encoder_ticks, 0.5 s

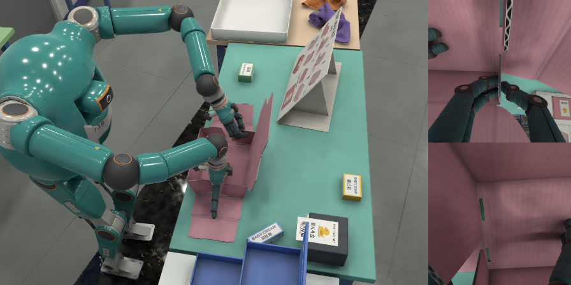R joints 90 36 -89 70 91 -70 -39, 546 -105 -3, 0 1 -100, -2 100 1, 126, tips 0 -102 125, 12 102 129, -12 102 129. L joints 89 45 -83 93 57 -66 -14, 591 104 65, 47 0 -88, 0 100 0, 0, tips 0 8 145, 12 -7 146, -12 -6 145. Torso joints 466. Base. Camera 750 -878 1139, -17 64 -75, 98 19 -6
3069,2462,1041,2846,3081,1254,1610,126,0,-102,125,12,102,129,-12,102,129,3063,2562,1098,3102,2700,1293,1890,0,0,8,145,12,-7,146,-12,-6,145,466,0,0,2048

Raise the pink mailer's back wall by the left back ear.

3066,2437,1022,2818,3069,1243,1624,126,0,-91,134,12,91,137,-12,90,137,3058,2568,1095,3129,2685,1286,1912,0,0,-14,132,12,11,136,-12,10,138,465,0,0,2048
